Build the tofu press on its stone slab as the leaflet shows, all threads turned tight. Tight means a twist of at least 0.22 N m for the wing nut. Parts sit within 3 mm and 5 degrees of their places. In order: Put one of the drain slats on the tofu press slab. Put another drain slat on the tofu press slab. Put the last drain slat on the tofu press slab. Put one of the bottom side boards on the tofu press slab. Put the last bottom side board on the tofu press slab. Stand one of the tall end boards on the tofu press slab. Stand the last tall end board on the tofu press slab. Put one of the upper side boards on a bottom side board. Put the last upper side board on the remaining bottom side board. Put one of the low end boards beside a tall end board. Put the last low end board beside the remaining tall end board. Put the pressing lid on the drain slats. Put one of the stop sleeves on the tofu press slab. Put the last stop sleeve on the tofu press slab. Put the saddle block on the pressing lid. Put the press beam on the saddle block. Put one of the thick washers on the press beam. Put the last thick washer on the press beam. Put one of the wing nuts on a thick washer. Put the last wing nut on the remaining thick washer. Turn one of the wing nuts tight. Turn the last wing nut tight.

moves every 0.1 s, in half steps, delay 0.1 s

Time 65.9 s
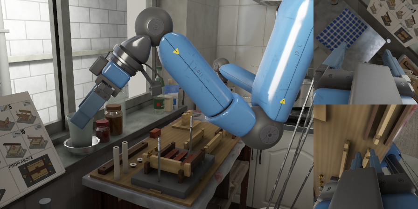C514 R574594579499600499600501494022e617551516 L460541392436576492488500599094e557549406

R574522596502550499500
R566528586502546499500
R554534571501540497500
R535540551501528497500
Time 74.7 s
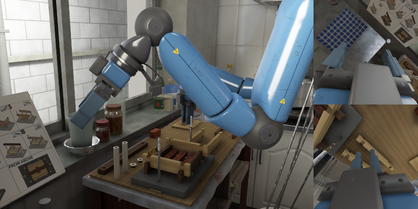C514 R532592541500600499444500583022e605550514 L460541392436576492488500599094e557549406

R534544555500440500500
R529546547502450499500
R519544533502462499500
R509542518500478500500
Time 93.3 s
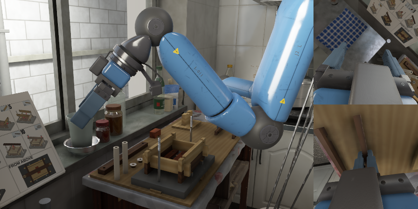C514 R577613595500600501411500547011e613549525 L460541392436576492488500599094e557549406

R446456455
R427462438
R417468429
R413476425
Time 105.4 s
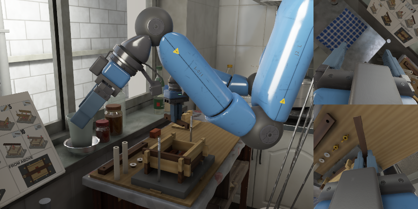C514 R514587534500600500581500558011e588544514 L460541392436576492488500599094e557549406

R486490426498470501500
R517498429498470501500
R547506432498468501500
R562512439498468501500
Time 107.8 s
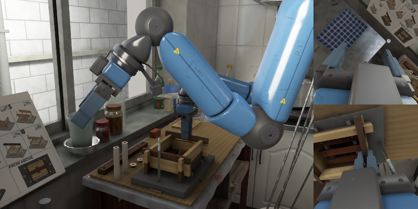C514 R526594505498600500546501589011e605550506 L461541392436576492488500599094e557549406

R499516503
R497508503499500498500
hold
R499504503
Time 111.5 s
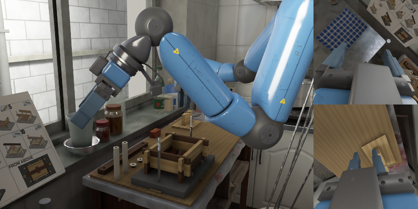C514 R533590601500600499425501566032e586533547 L460541392436576492488500599094e557549406

R512532570500464500500
R503538542501480502500
R498536518503492501500
R498520507
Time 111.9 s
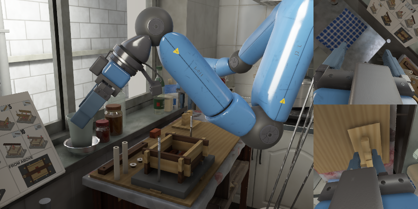C514 R535597614500600499412500547032e585528554 L460541393436576492488500599094e557549406

hold
R497504503500500500500
hold
hold
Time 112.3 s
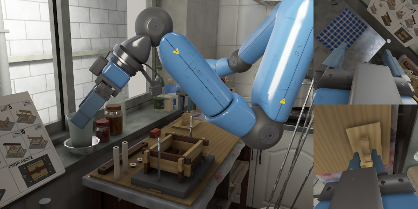C514 R535598614500600500411500546032e584528554 L460541392436576492488500599094e557549406

hold
hold
R498506505
hold
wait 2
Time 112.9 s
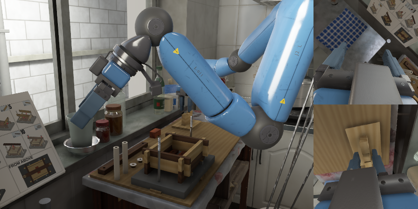C514 R535598614500600500411500546032e584527555 L460541392436576492488500599094e557549406

R499520503
R499536503
R497540503
R498536505
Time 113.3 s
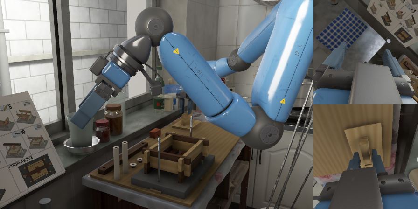C514 R535603614500600500411500546032e583526555 L460541392436576492488500599094e557549406

R498528505
R498518505
R499512503
hold
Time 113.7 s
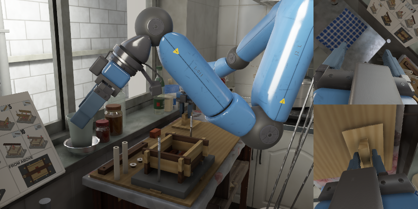C514 R535607614500600500411500546032e583525556 L460541392436576492488500599094e557549406

hold
R498504505500500500468
hold
hold
hold
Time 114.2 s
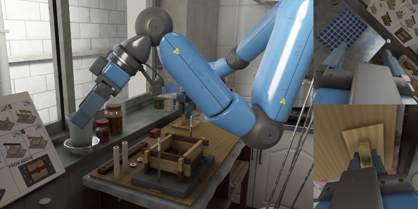C514 R536607614500600500411500546020e583525556 L460541392436576492488500599094e557549406

hold
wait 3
R497500503 L499496503
R497488503e503490490 L499484503e501482497
R496472506e502472493 L499470503e501466497
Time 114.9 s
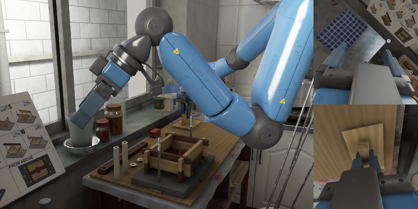C514 R536607614500600500411500546020e583524556 L460540392436576492488500599094e556548405

R496466506e502468493 L499466503e503462497
R499474503e505480490 L500474504e501472497
R499488503e505496490 L500488504e501486497
hold
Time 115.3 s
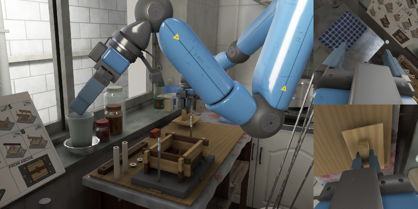C514 R535600614500600500411500546020e583517556 L460533392436576492488500599094e557542406

hold
hold
L499500503
R498500505
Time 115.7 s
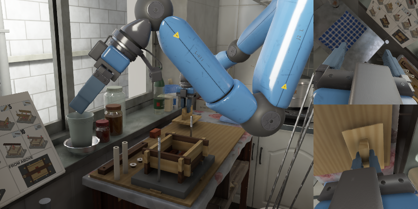C514 R535600614500600500411500546020e583518556 L460534393436576492488500599094e557542406

R496482501
R496460495
R490442474
R483432451
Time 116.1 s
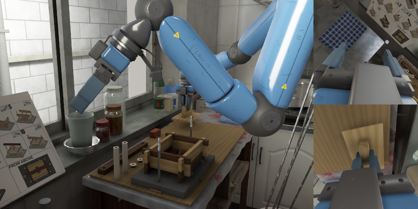C514 R535593613500600500412500547020e585522552 L460533393436576492488500599094e557542406

R475438426
R470450407
R467466393
R465478389
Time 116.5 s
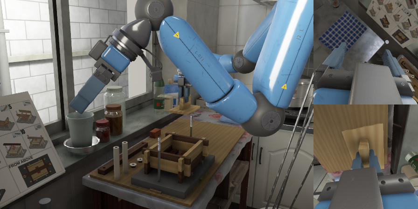C514 R529580595500600500411500547020e587530539 L460533392436576492488500599094e557542406

R465486389
R465492389
R466498386
R466502385
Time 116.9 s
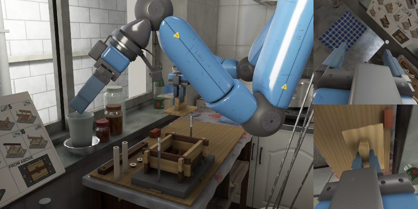C514 R522577570500600500411500547020e588534528 L460533392436576492488500599094e557542406

R465502387
R465500387
R466500386
R465500389
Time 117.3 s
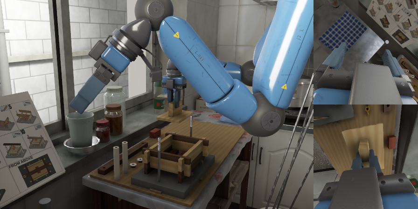C514 R514577544500600500411500547020e587536518 L460533392436576492488500599094e557542406

R465498389
R465498389
R465496387
R467494388
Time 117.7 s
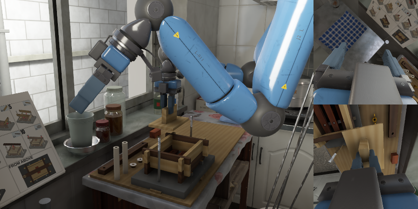C514 R507576519500600500412500547020e583535510 L460533392436576492488500599094e557542406

R482490393
R499488399
R525494409
R543500419
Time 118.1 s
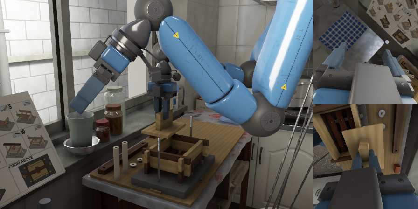C514 R504574496500600500411500547020e583535502 L460534392436576492488500599094e557542406

R548510436
R539518452
R522524474
R508526493
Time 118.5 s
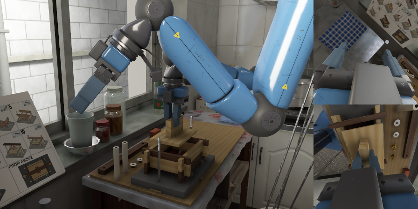C514 R514576482500600500411500546020e590538499 L461533392436576492488500599094e557542406

R501518502
R499508503
hold
R499500503
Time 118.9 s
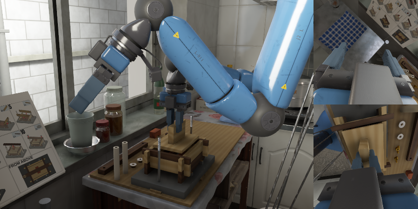C514 R514579481500600499411500546020e590538499 L460533392436576492488500599094e557542406

hold
R499504503
R501508502502500499500
R501510502
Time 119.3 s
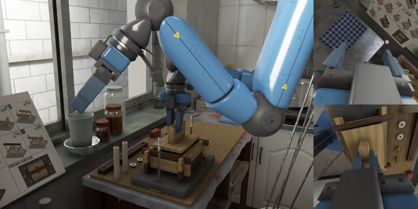C514 R514580481500600500411500546020e590538499 L460533392436576492488500599094e557542406

R499510503
R499512503
R499510503
hold
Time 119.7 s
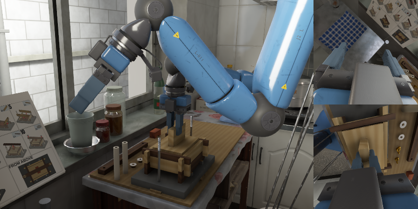C514 R514582481500600500411500546020e591538499 L460533392436576492488500599094e557542406

R499502503
hold
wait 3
R501498502
hold
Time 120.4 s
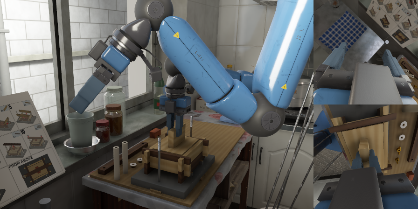C514 R514583481500600500411500546020e591538499 L460533392436576492488500599094e557542406

hold
hold
R500516504
R500532504
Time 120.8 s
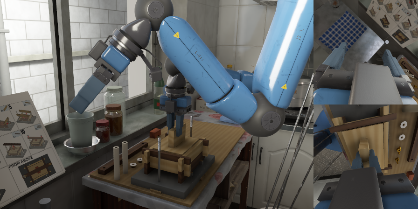C514 R514584481500600500411500546020e591538499 L460533392436576492488500599094e557542406

R499538503498500501500
R499538503
R500534504
R500528504
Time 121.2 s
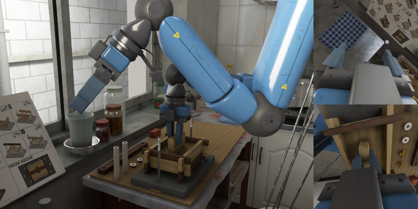C514 R514592481500600500411500546020e592539499 L460533392436576492488500599094e557542406

R499522503
R499516503
hold
hold
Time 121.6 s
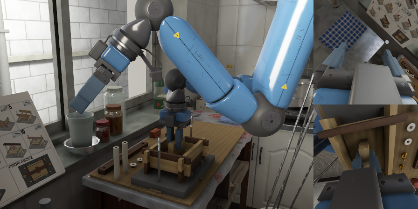C514 R514595481500600500411500546020e592539499 L460533392436576492488500599094e557542406

hold
R499502503
hold
hold
hold
R499500503
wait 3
R499500503500500500510
R499502503500500500507
hold
hold
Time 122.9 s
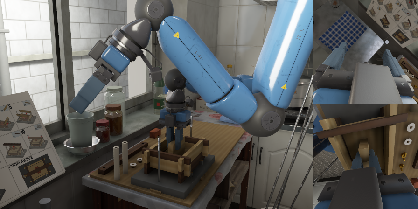C514 R514595481500600500411500546020e592539499 L460533392436576492488500599094e557542406

hold
R501488502
R501468502
R494456502498504501500
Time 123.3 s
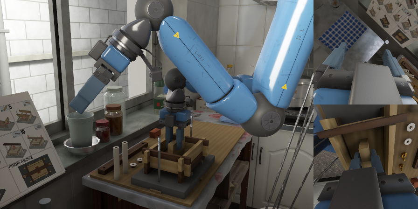C514 R514592481500600500411500546027e592539499 L460533392436576492488500599094e557542406

R485450500494510502500
R457456493490524506500
R421466486485540510504
R398478480480552514500
